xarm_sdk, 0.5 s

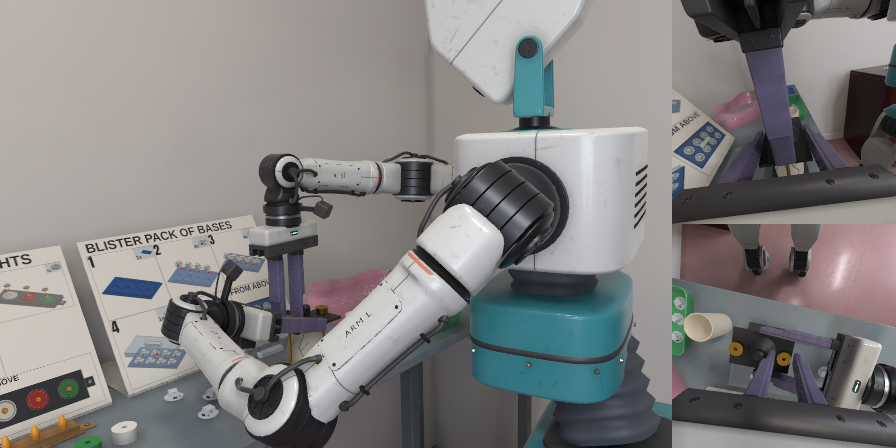R 486 51 127, 0 0 -100, 11 99 0, 33. L 479 14 107, -16 -95 -26, -99 17 0, 72. Base. Camera -132 840 439, 54 -83 -15, -84 -54 -4
right.set_servo_cartesian([485.6, 51.2, 127.4, 179.8, 0.0, 173.6])
right.set_gripper_position(218)
left.set_servo_cartesian([479.1, 14.2, 106.9, -179.6, -74.7, -100.2])
left.set_gripper_position(475)
base.move(0.0, 0.0, 0.0)

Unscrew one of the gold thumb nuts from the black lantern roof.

right.set_servo_cartesian([485.6, 51.1, 127.5, 179.8, 0.0, 113.8])
left.set_servo_cartesian([479.2, 14.1, 106.9, -179.6, -74.8, -100.1])
left.set_gripper_position(409)
base.move(-0.3, 0.0, 0.0)
